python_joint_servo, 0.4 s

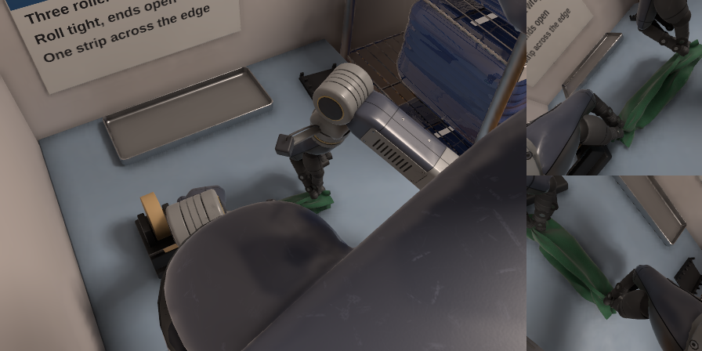R joints -11 20 -16 94 3 -100 15, 419 -49 893, -39 -8 -92, 89 20 -40, 0, tips 14 50 122, 24 46 124, 4 51 127, -10 43 56, -22 42 51. L joints 3 -4 -7 112 8 -72 -14, 421 143 887, 0 0 -100, -95 30 0, 0, tips 15 -37 126, 24 -48 125, 8 -49 127, -10 -43 56, -22 -42 51. Torso joints 660. Base. Camera -54 265 1643, 57 -25 -78, -44 -90 -3
right.servo_j([-0.190, 0.355, -0.285, 1.638, 0.044, -1.752, 0.266])
right.gripper.move(0.000)
right.move_thumb(0.014, 0.050, 0.122)
right.move_index(0.024, 0.046, 0.124)
right.move_middle(0.004, 0.051, 0.127)
right.move_ring(-0.010, 0.043, 0.056)
right.move_little(-0.022, 0.042, 0.051)
left.servo_j([0.047, -0.075, -0.120, 1.963, 0.141, -1.260, -0.239])
left.gripper.move(0.000)
left.move_thumb(0.015, -0.037, 0.126)
left.move_index(0.024, -0.048, 0.125)
left.move_middle(0.008, -0.049, 0.127)
left.move_ring(-0.010, -0.043, 0.056)
left.move_little(-0.022, -0.042, 0.051)
torso.move(0.660)
base.move(0.000, 0.000, 0.000)

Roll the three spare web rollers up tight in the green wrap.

right.servo_j([-0.189, 0.315, -0.291, 1.657, 0.022, -1.706, 0.274])
right.move_thumb(0.017, 0.066, 0.115)
right.move_index(0.021, 0.038, 0.121)
right.move_middle(0.006, 0.040, 0.120)
right.move_ring(-0.010, 0.044, 0.055)
left.servo_j([0.044, -0.095, -0.123, 1.954, 0.127, -1.226, -0.235])
left.move_thumb(0.018, -0.068, 0.114)
left.move_index(0.021, -0.039, 0.121)
left.move_middle(0.004, -0.036, 0.119)
left.move_ring(-0.010, -0.043, 0.055)
left.move_little(-0.021, -0.042, 0.051)
